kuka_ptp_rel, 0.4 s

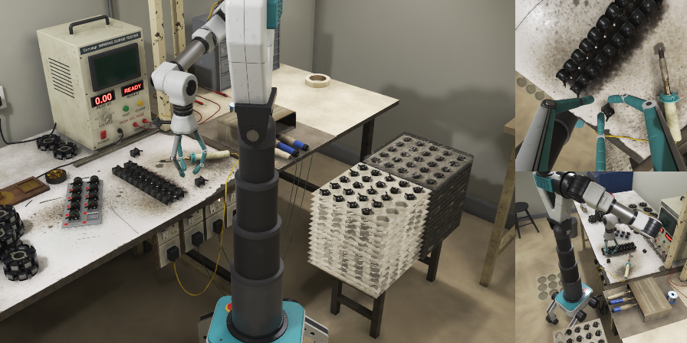R joints 40 61 -83 123 -132 73 0, 254 -203 824, 0 0 -100, -40 -92 0, 32, tips 0 -22 200, 19 11 200, -20 11 200. Torso joints 512. Base. Camera -202 1388 1785, 12 -85 -51, -99 -14 0

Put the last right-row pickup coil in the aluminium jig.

PTP_REL {A1 -0.54, A2 2.11, A3 -1.03, A4 1.62, A5 -1.27, A6 -1.29, A7 -4.24}
GRIP(31.8)
